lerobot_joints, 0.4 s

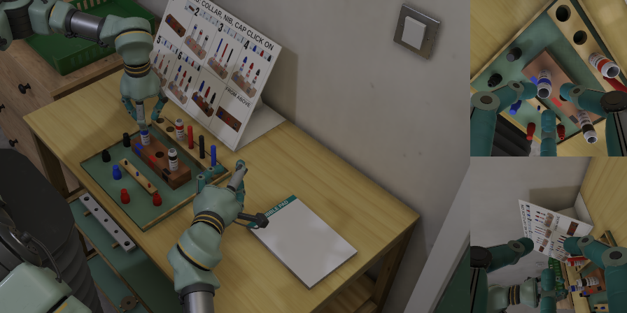R joints 22 60 -36 133 21 -35 -92, 517 -190 206, 84 52 -16, -38 35 -85, 39, tips 0 -28 146, 24 14 147, -24 14 147. L joints 89 30 -91 94 -125 107 19, 526 139 127, 0 0 -100, 98 -19 0, 30, tips 0 23 146, 20 -11 146, -20 -12 146. Torso joints 358. Base. Camera -2 -765 1065, 47 51 -72, 74 -67 1
{"right_j1.pos": 21.5, "right_j2.pos": 59.7, "right_j3.pos": -36.0, "right_j4.pos": 132.8, "right_j5.pos": 21.0, "right_j6.pos": -35.1, "right_j7.pos": -91.6, "right_grip.pos": 28, "right_thumb_x.pos": 0.0, "right_thumb_y.pos": -27.6, "right_thumb_z.pos": 146.3, "right_index_x.pos": 24.1, "right_index_y.pos": 13.7, "right_index_z.pos": 146.7, "right_middle_x.pos": -24.1, "right_middle_y.pos": 13.7, "right_middle_z.pos": 146.7, "left_j1.pos": 88.9, "left_j2.pos": 30.3, "left_j3.pos": -91.4, "left_j4.pos": 93.8, "left_j5.pos": -125.4, "left_j6.pos": 106.8, "left_j7.pos": 18.7, "left_grip.pos": 21, "left_thumb_x.pos": 0.0, "left_thumb_y.pos": 23.1, "left_thumb_z.pos": 146.3, "left_index_x.pos": 20.0, "left_index_y.pos": -11.4, "left_index_z.pos": 146.5, "left_middle_x.pos": -20.3, "left_middle_y.pos": -11.8, "left_middle_z.pos": 146.4, "t1.pos": 358.3, "forward.pos": 0.0, "left.pos": 0.0, "turn_left.pos": 0.0}

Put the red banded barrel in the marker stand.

{"right_j1.pos": 21.5, "right_j2.pos": 59.7, "right_j3.pos": -36.0, "right_j4.pos": 132.9, "right_j5.pos": 21.0, "right_j6.pos": -35.2, "right_j7.pos": -91.6, "right_grip.pos": 28, "right_thumb_x.pos": 0.0, "right_thumb_y.pos": -27.8, "right_thumb_z.pos": 146.3, "right_index_x.pos": 24.4, "right_index_y.pos": 13.8, "right_index_z.pos": 146.8, "right_middle_x.pos": -24.4, "right_middle_y.pos": 13.8, "right_middle_z.pos": 146.8, "left_j1.pos": 89.8, "left_j2.pos": 19.8, "left_j3.pos": -92.8, "left_j4.pos": 72.2, "left_j5.pos": -122.9, "left_j6.pos": 105.5, "left_j7.pos": 8.1, "left_grip.pos": 22, "left_thumb_x.pos": 0.0, "left_thumb_y.pos": 22.8, "left_thumb_z.pos": 146.3, "left_index_x.pos": 20.1, "left_index_y.pos": -11.4, "left_index_z.pos": 146.4, "left_middle_x.pos": -20.4, "left_middle_y.pos": -12.0, "left_middle_z.pos": 146.4, "t1.pos": 358.2, "forward.pos": 0.0, "left.pos": 0.1, "turn_left.pos": 0.0}
